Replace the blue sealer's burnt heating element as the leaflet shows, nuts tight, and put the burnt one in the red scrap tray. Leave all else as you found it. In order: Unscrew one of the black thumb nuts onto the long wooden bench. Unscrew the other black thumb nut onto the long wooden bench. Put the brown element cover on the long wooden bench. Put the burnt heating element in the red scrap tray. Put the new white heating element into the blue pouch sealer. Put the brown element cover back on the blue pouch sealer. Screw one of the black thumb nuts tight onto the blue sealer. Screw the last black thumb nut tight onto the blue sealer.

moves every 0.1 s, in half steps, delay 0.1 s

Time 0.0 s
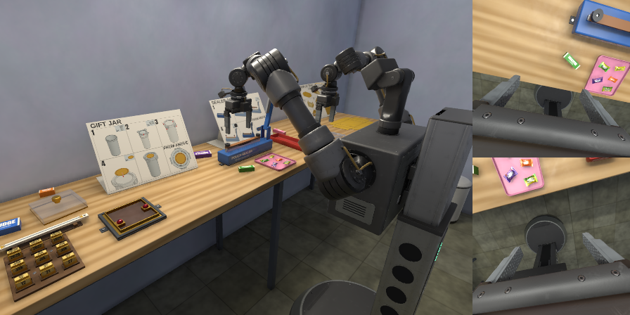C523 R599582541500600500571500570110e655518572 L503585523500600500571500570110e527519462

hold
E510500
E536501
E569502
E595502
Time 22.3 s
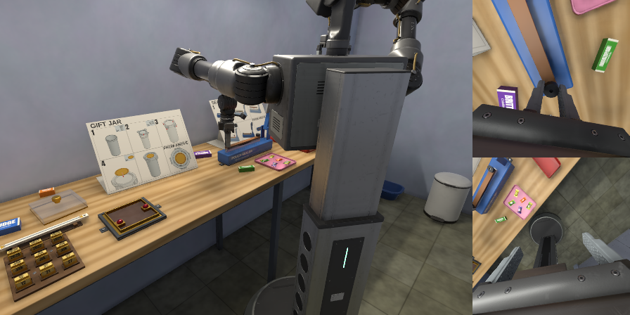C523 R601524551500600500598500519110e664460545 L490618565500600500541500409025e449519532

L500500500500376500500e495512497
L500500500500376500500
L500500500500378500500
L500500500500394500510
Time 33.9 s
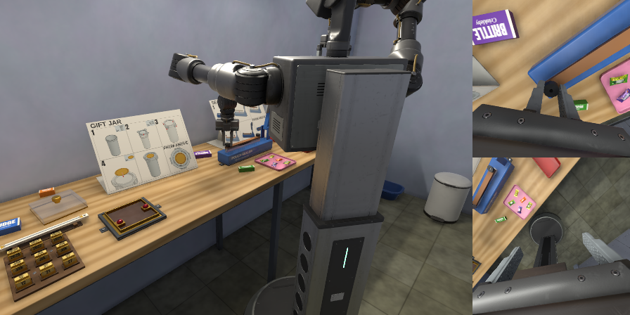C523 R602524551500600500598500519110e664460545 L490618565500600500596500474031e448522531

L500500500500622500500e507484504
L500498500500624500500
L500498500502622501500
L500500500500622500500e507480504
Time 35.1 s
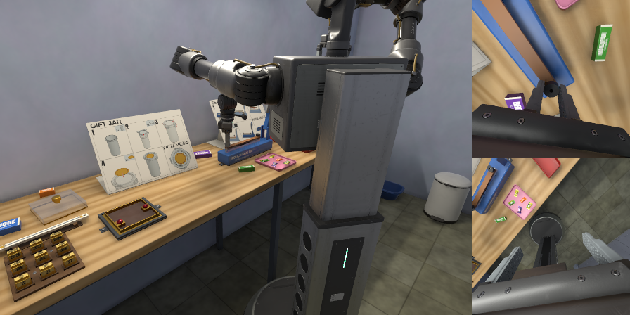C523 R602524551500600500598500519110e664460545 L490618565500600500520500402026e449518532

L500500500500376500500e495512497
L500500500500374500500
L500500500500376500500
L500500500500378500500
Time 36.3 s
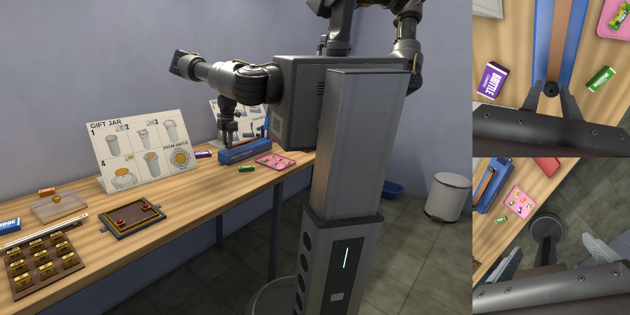C523 R602524551500600500598500519110e664460545 L490618565500600500546500411034e449520531

L500500500502624501500
L500498500502624501500
L501500498500608500466
L500500500500532500500
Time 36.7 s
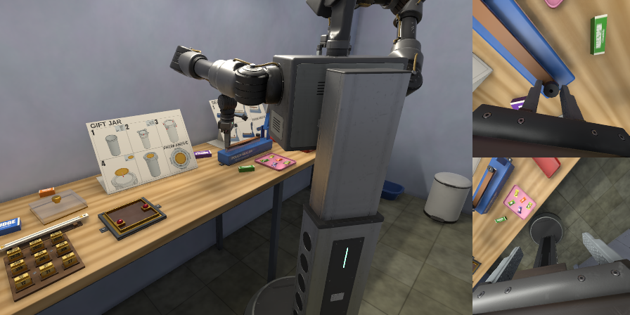C523 R602524551500600500598500519110e664460545 L490618565500600500467500406034e450517532

L500500500500444500500e500502500
L500500500500390500500
L500500500500378500500
L500500500500376500500
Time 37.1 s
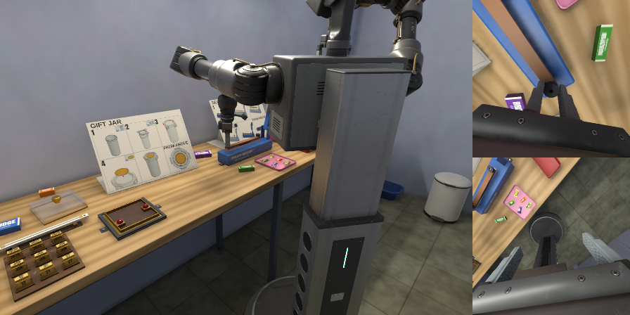C523 R602524551500600500598500519110e664460545 L490618565500600500521500402026e449518532

L500500500500378500500e495516497
L500500500500376500500
L500500500500376500500e497510498
L500500500500378500500
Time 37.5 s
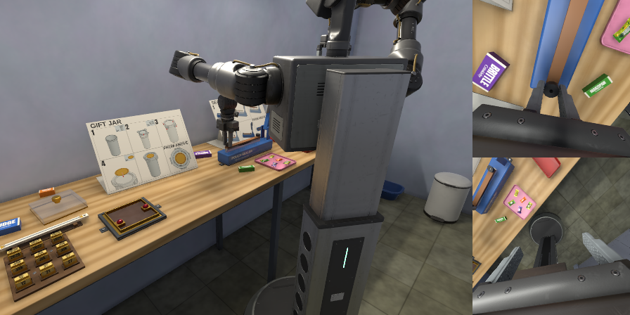C523 R602524551500600500598500519110e664460545 L490618565500600500587500450026e448521531

L500500500500392500510
L500500500500468500508
L500500500500556500500e502492501
L500500500500610500500
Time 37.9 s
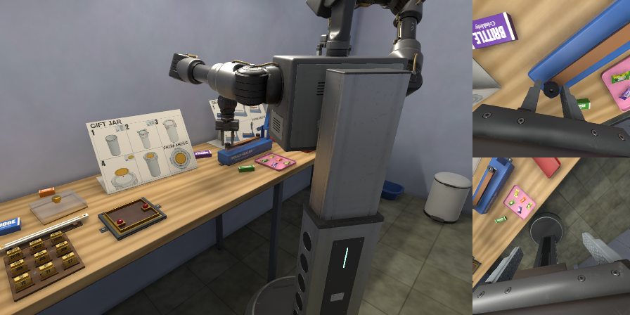C523 R601524551500600500598500519110e664460545 L490618565500600500597500474034e448523531

L501500498500622500500
L501500498500624500500e505482503
L500498500500622500500
L500498500500622500500
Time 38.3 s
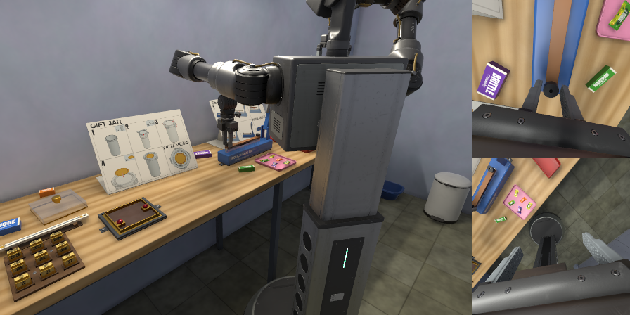C523 R602524551500600500598500519110e664460545 L490618565500600500545500411034e449519531

L500500500500622500500e507486504
L500500500500624500500
L500500500500608500466
L500500500500530500500e503496502
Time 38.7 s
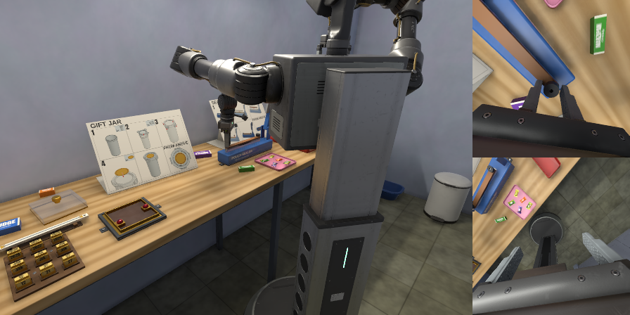C523 R602524551500600500598500519110e664460546 L490618565500600500467500406034e450517532

L500500500500444500500
L500500500500390500500e495510497
L500500500500376500500
L500500500500378500500
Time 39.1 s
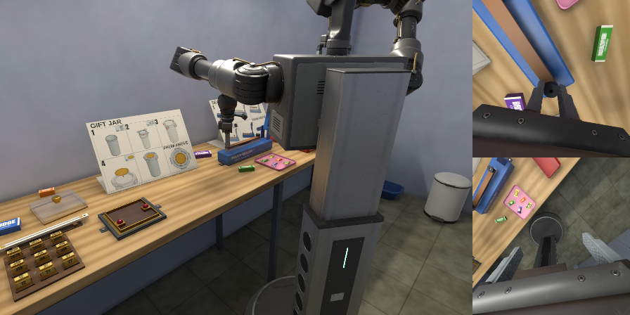C523 R602524551500600500598500519110e664460545 L490618565500600500521500402025e449518532

L500500500500378500500e493514496
L500500500500378500500
L500500500500376500500
L500500500500378500500e495514497
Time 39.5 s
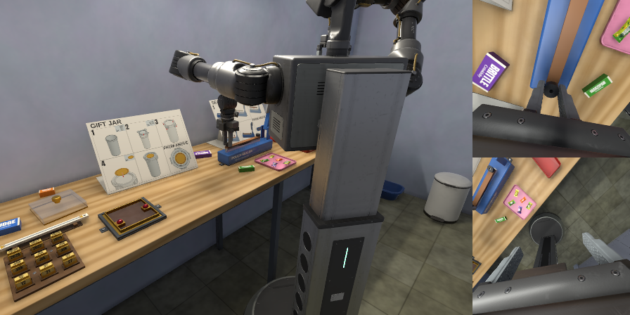C523 R602524551500600500598500519110e664460545 L490618565500600500587500450025e448522531

L500500500500394500510
L500500500500470500509
L500500500500554500500
L500500500500608500500e505484503
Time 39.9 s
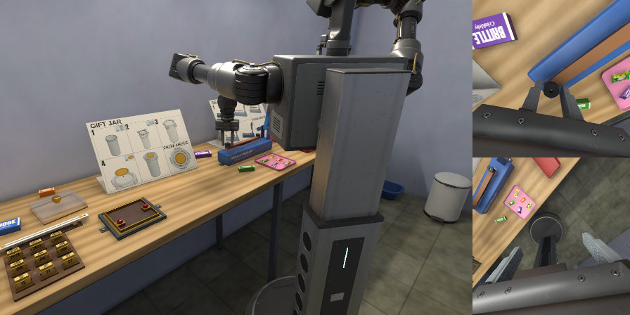C523 R602524551500600500598500519110e664460545 L490618565500600500597500474034e448523531

L501500498500622500500
L501498498500626500500
L500498500500624500500e507482504
L500500500500622500500
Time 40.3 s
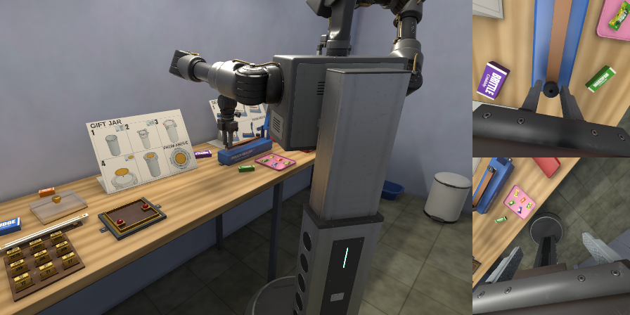C523 R602524551500600500598500519110e664460545 L490618565500600500545500411034e449519531

L500500500500622500500
L500500500500622500500e507484504
L500500500500608500466
L500500500500530500500
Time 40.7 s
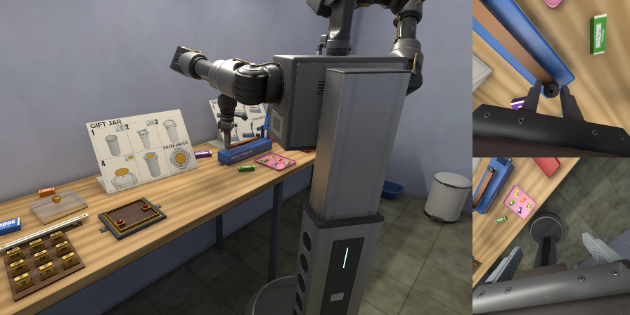C523 R602524551500600500598500519110e664460545 L490618565500600500467500406034e450516532

L500498500500444500500e497508498
L500498500500390500500
L500498500502378501500e493512496
L500498500502376501500
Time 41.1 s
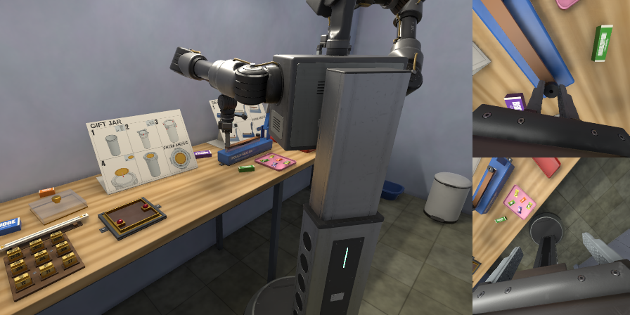C523 R601524551500600500598500519110e664460545 L490618565500600500521500402024e449519532

L500498500500378500500e493512496
L500498500500378500500
L500500500500378500500
L500500500500376500500e495512497
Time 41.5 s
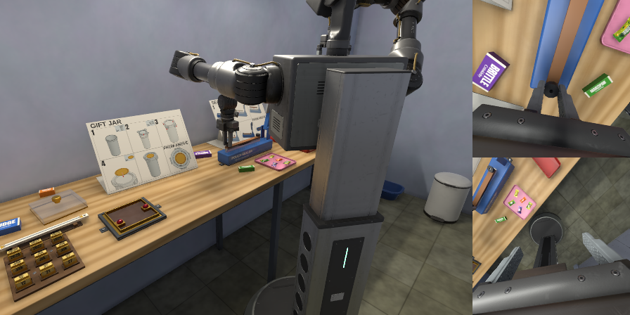C523 R602524551500600500598500519110e664460545 L490618565500600500586500450024e448522531

L500500500500384500500
L500500500500424500500
L500500500500466500500
hold
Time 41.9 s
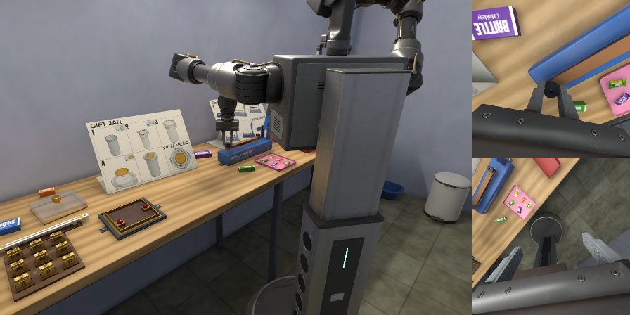C523 R602524551500600500598500519110e664460545 L490618565500600499600500502024e448523531

hold
hold
L500498500500546500510
L500498500500594500500e503484502
L500498500500620500500
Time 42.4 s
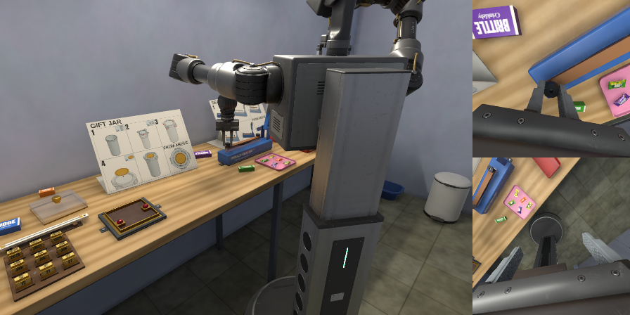C523 R602524551500600500598500519110e664460545 L490618565500600500599500484034e448522531

L500498500500622500500
L500498500500624500500e505484503
L500498500500624500500
L500498500500622500500
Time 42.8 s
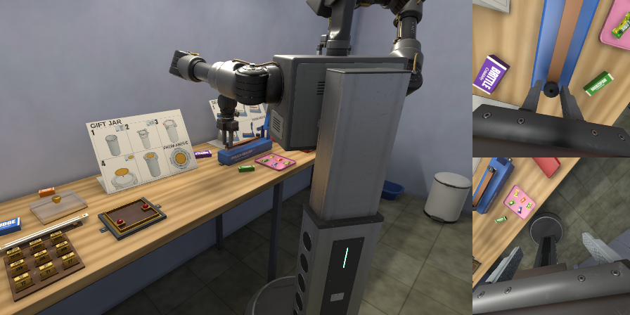C523 R602524551500600500598500519110e664460545 L490617565500600500554500416034e449519531

L501500498500622500500e506480501
L500498500500624500500
L500498500500608500466
L500498500500530500500
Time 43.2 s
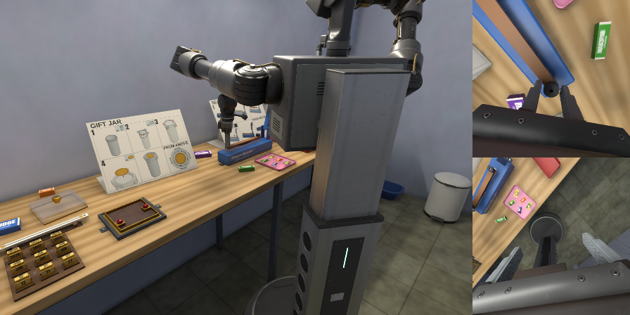C523 R602524551500600500598500519110e664460545 L490617565500600500475500403034e450516532

L501500498500444500500
L500500500500390500500e494514499
L500500500500378500500
L500500500500376500500e495510497
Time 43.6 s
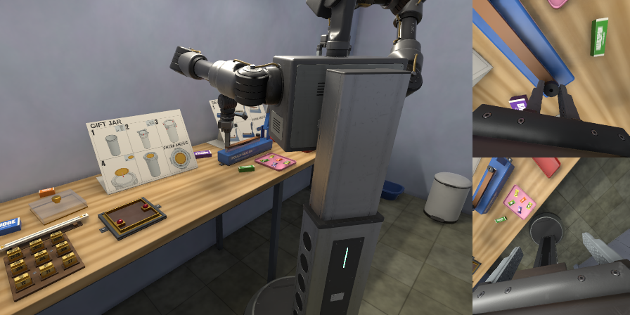C523 R601524551500600500598500519110e664459545 L490617565500600500510500401026e449518532

L500500500500376500500
L500500500500378500500
L500500500500378500500e495514497
L500500500500376500500
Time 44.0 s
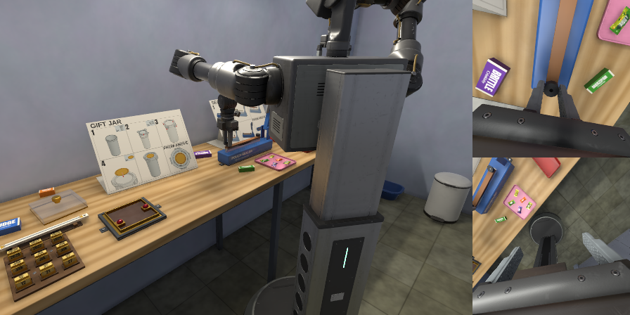C523 R602524551500600500598500519110e664460545 L490617565500600500581500441026e448521531

L500500500502392501510
L500500500500468500508
L500500500500556500500e502490501
L500500500500608500500
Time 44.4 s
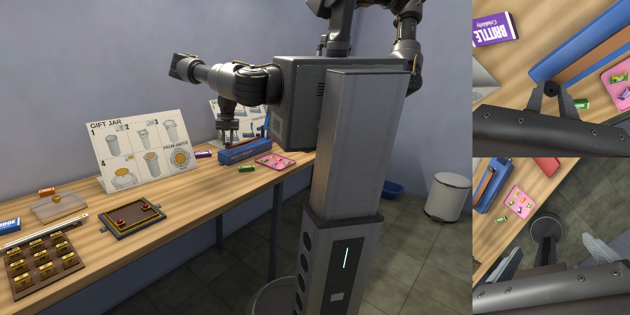C523 R602524551500600500598500519110e664460545 L490617565500600500598500483033e448522531

L500500500502622501500
L500500500500626500500e505480503
L500500500500626500500
L500500500500622500500
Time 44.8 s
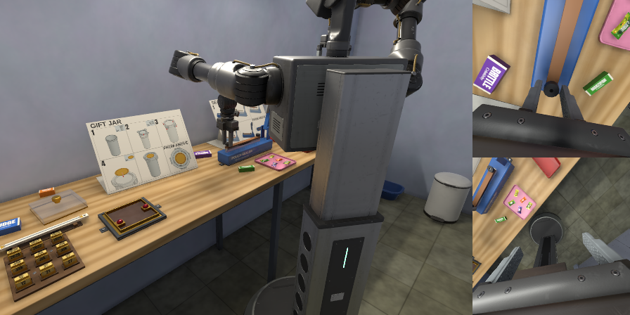C523 R602524551500600500598500519110e664460545 L490617565500600500554500416034e449519531

L501500498500622500500
L501498498500622500500e507482504
L500500500500608500466
L500500500500530500500
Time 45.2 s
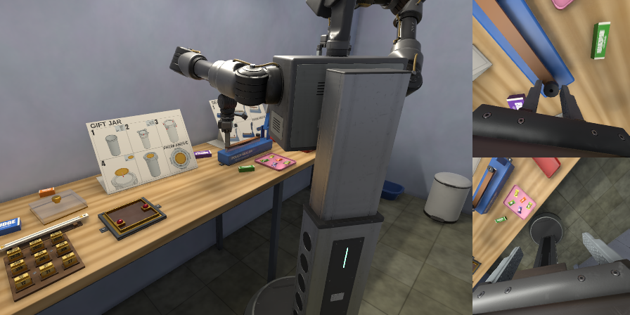C523 R601524551500600500598500519110e664459545 L490617565500600500475500403034e450516532

L500500500500444500500
L500500500500390500500e495512497
L500500500500376500500
L500500500500376500500
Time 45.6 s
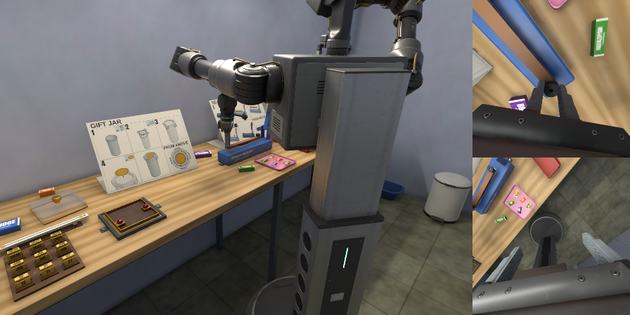C523 R601524551500600500598500519110e664460545 L490617565500600500510500401025e449518531

L500500500500376500500e493514496
L500500500500378500500
L500500500500378500500
L500500500500376500500e495516497
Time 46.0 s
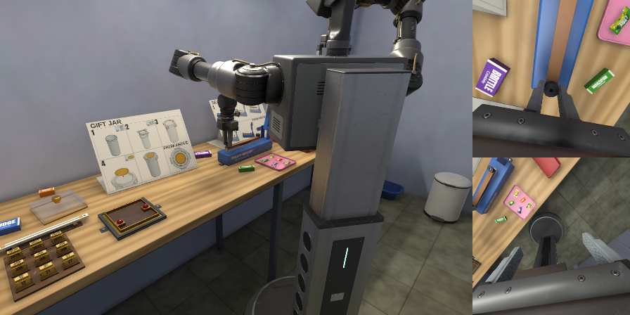C523 R602524551500600500598500519110e664460545 L490617565500600500581500441025e448521531

L500500500500392500510
L500500500500470500509
L500500500500556500500e503490502
L500500500500608500500
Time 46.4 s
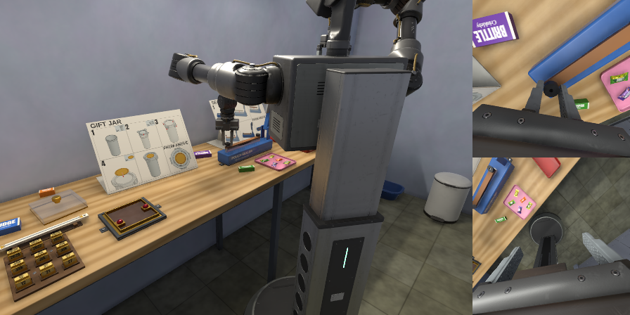C523 R602524551500600500598500519110e664460545 L490617565500600500598500483034e448522531

L501498498500622500500
L501500498500624500500e505484503
L500498500500624500500
L500500500500622500500
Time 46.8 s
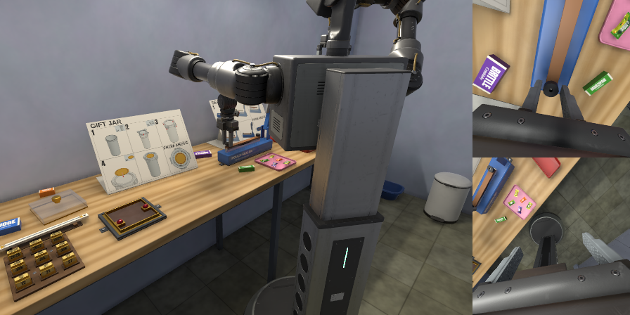C523 R602524551500600500598500519110e664460545 L490617565500600500555500416034e449519531

L500500500500604500466
L500500500500528500500e503494502
L500500500500442500500
L500500500500390500500
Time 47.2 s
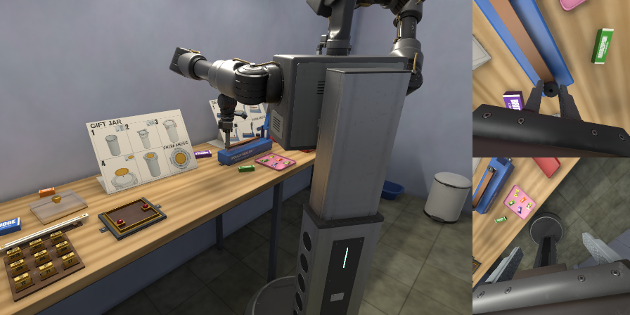C523 R602524551500600500598500519110e664460546 L490617565500600500514500401026e449518531

L500500500500386500500e495512497
L500496500500422500500
L500494500
hold
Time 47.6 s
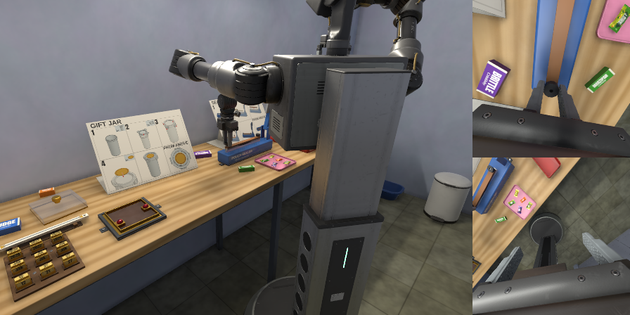C523 R601524551500600500598500519110e664460545 L490617565500600500570500428026e448520531

hold
hold
L500484500
L499466497
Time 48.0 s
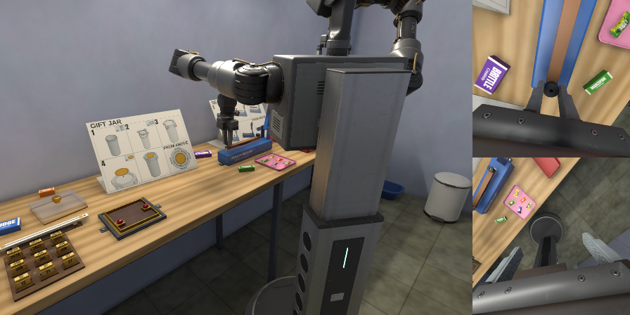C523 R601524551500600500598500519110e664460545 L490616565500600500570500429026e448519531

L493448489
L481446474
L458460453
L440482433
